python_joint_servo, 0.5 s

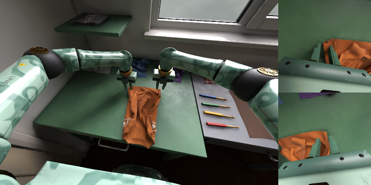R joints 93 12 -94 66 113 -96 84, 595 -64 810, 1 0 -100, 0 -100 0, 26. L joints 97 22 -106 72 115 -84 69, 591 138 783, 0 -1 -100, -10 -100 1, 24. Torso joints 240. Base. Head 8 52. Camera 183 10 1267, 61 8 -79, 14 -99 0
right.servo_j([1.628, 0.212, -1.649, 1.147, 1.975, -1.674, 1.458])
right.gripper.move(0.026)
left.servo_j([1.696, 0.384, -1.855, 1.258, 2.015, -1.462, 1.204])
left.gripper.move(0.024)
torso.move(0.240)
base.move(0.000, 0.000, 0.000)
head.move(0.138, 0.909)

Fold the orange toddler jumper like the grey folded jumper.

left.servo_j([1.687, 0.381, -1.855, 1.250, 2.008, -1.455, 1.199])
head.move(0.139, 0.907)
